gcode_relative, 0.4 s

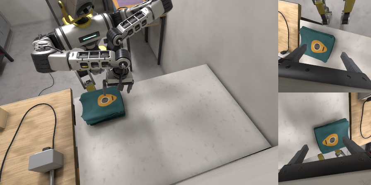R 447 -15 247, -6 -26 -96, -23 -94 27, 110. L 302 21 247, -6 -26 -96, 23 94 -27, 110. Base. Camera 873 -118 856, -49 27 -83, 51 86 -3

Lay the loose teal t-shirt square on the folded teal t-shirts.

T1 G91 G1 X-0.7 Y-2.4 Z2.8 A0.3 B-0.2 C0.0 S109.8
T2 G91 G1 X-0.3 Y-1.9 Z3.8 A0.4 B0.0 C0.1 S110.0
